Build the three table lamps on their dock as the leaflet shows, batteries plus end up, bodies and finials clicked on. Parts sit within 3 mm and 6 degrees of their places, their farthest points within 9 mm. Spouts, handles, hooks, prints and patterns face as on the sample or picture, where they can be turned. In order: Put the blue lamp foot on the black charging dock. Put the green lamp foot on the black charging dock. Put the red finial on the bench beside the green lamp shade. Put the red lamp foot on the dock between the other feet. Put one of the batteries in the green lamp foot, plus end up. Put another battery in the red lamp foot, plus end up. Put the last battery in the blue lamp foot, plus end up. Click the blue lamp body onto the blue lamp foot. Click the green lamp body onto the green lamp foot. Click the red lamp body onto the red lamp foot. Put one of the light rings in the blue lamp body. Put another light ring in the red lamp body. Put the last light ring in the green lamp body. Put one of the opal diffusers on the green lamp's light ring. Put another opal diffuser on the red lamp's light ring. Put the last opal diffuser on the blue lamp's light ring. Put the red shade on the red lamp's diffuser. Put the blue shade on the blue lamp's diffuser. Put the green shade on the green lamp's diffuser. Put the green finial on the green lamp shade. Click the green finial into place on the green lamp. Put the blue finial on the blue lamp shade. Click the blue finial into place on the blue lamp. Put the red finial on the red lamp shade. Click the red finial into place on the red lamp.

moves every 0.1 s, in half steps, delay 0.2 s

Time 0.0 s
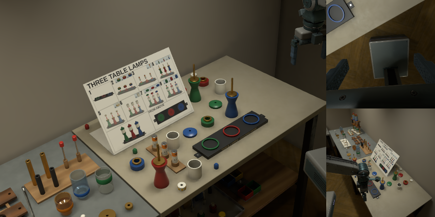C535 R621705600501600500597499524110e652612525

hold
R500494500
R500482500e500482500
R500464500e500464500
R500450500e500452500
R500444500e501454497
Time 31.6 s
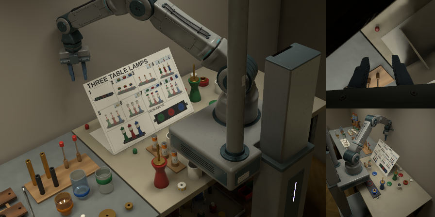C535 R403723622501600494600500509037e475634587

R499520503
R501510502
hold
hold
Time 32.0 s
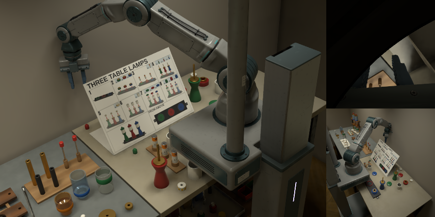C535 R402729623500600494600500509037e473637588

hold
R500502500
R500508500
R497534499500498500500
R497564499
R497590499500498500500
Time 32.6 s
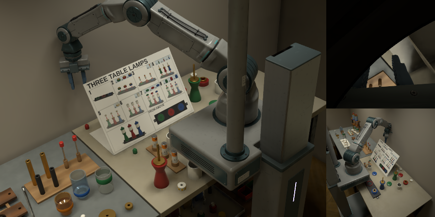C535 R402730623500600494600500509037e473638588

R500600500500498500500
R500604500
R500602500
R500592500
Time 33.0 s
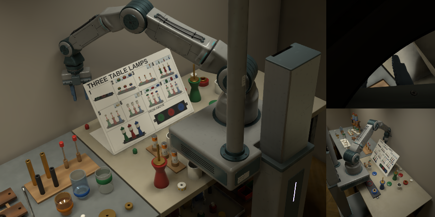C535 R401748622501600494599500511037e468648590

R502578499
R500558500
R500538500
R500520500
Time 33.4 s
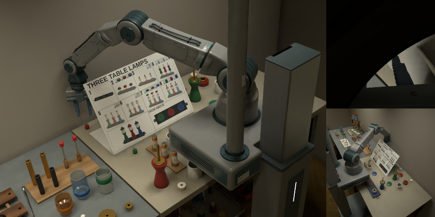C535 R401766622501600494599500511037e465658592

hold
R500502500
hold
hold
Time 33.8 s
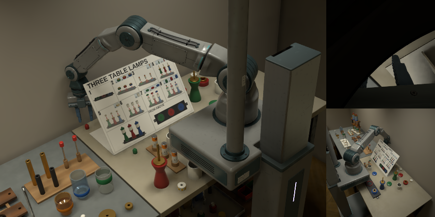C535 R401770622500600494599500511037e464660592

hold
R499516498
R499534498
R499542498
R499536498
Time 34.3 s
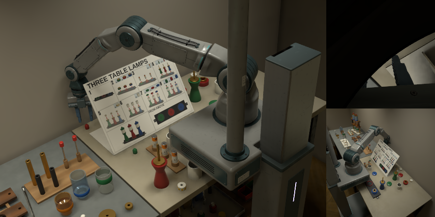C535 R401772622500600494599500511037e464663593

R499524498
R500512500
hold
hold
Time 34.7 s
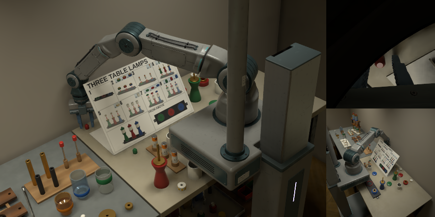C535 R401779622500600494599500511037e463667593

R500500500500500500473
hold
hold
hold
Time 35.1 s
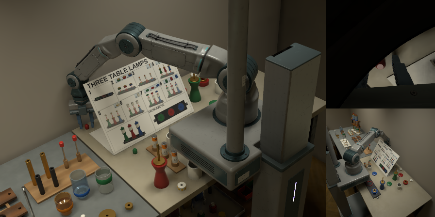C535 R401779622500600494599500511017e463667593

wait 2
R502480499
R502456499
R500422500
R500400500
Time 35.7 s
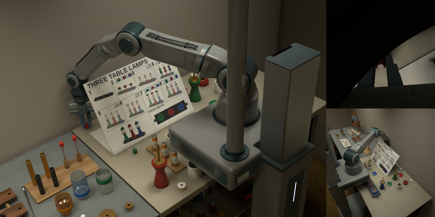C535 R401775622500600494599500511017e463664593

R500386500
R502384499
R502382499
R503382501499498498500
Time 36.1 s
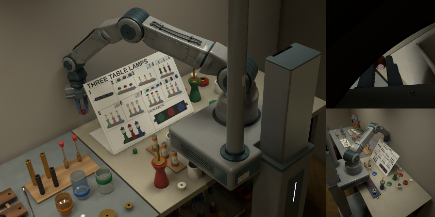C535 R401753622500600494599501511017e468649590

R506384500499496498500
R511384500500494500500
R521386499500494500500
R532388499500492500500
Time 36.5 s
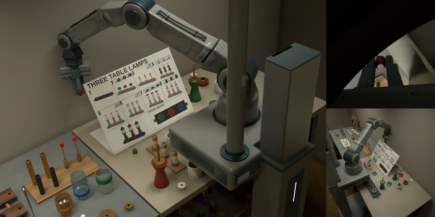C535 R402730622501600494599500513017e474636588

R548400498499488498500
R564412496500486500500
R585440493500488500500
R598468495500488500500
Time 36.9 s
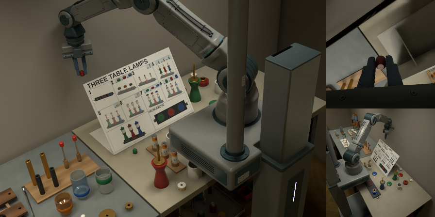C535 R411709621501600494598500520017e484622585

R606500494499488498500
R608522494499488498500
R611536495499488498500
R609542497500488500500
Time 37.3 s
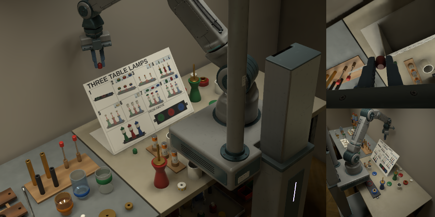C535 R432707620501600494596500529017e498609582

R609544502500488500500
R608544504500488500500
R608544506499486498500
R609544508501486497500
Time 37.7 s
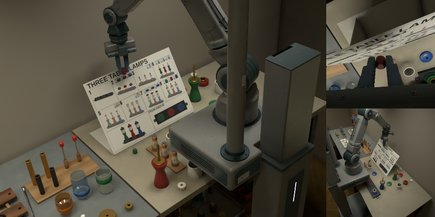C535 R454716620502600494593501537017e509603581

R608544511502488499500
R606544513500488500500
R606544518500488500500
R607544520500488500500
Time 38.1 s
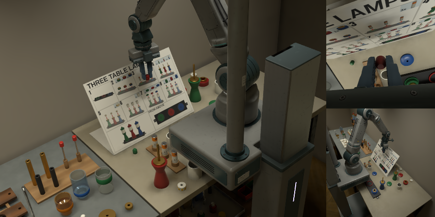C535 R476725622502600495589500545017e516601583

R605546522500488500500
R605548522499488498500
R602554524501488497500
R595560522502488499500
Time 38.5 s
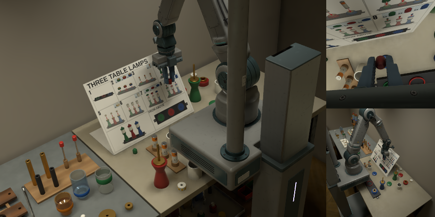C535 R498734626503600494585501553017e521601590

R588572520500490500500
R579582519500492500500
R565594515
R551600512502496499500
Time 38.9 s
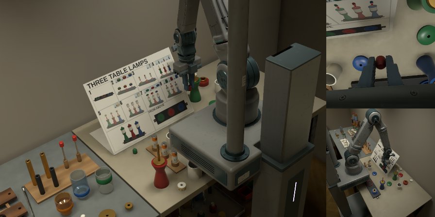C535 R516749630503600494581501559017e525608604

R537600508
R524594507
R512574504
R504552501
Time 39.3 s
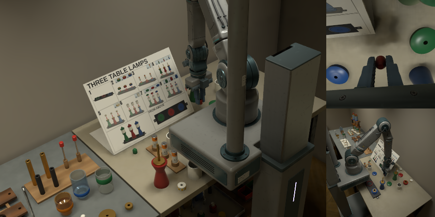C535 R524769632504600495579500561017e524623623

R502528499
R500512500
R500504500
hold
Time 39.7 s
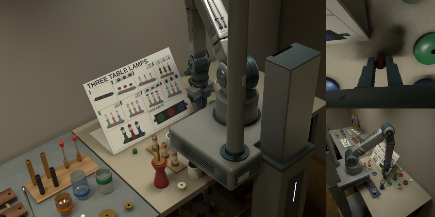C535 R525776632504600495579500561017e523630628

hold
hold
R500506500
R500512500
R500514500
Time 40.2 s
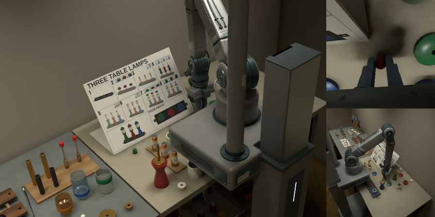C535 R525777632504600495580500561017e523631628

R500508500
hold
hold
R500502500
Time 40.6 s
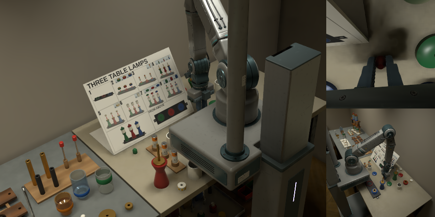C535 R525779632504600495580500561017e523632629

R500502500500500500515
hold
hold
hold
R500496500
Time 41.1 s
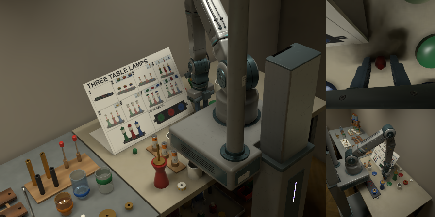C535 R525779632504600495579500561032e523633630

R500480500
R501456502500500500540
R508428510500500500540
R519412525500500500540
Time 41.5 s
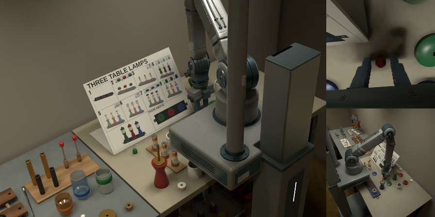C535 R525775632504600495580500561034e523629627

R539418550501500502511
R553438572503500501500
R564462590503500501500
R561480600503500501500
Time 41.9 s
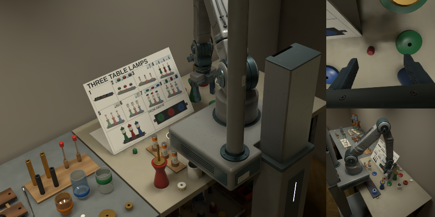C535 R532759641503600496580500561076e534616618

R549488608503500503500
R530490615
R503490616503500501500
R479492615503500501500
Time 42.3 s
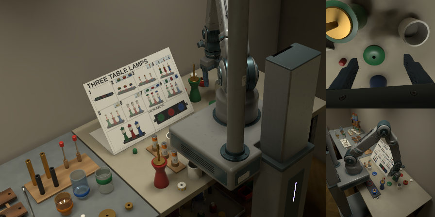C535 R542756662501600498580500561076e545619623

R463500613503500503500
R457510606
R461534588
R468554564
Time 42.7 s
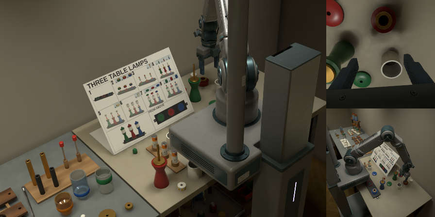C535 R536756685500600499580501561076e543629631

R483560536
R493548515503500501500
R499530504
R501514502
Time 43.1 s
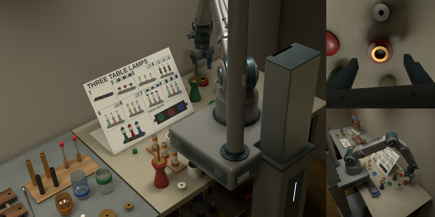C535 R532766694500600499579500561076e540640638

R500504500
hold
hold
R500500500
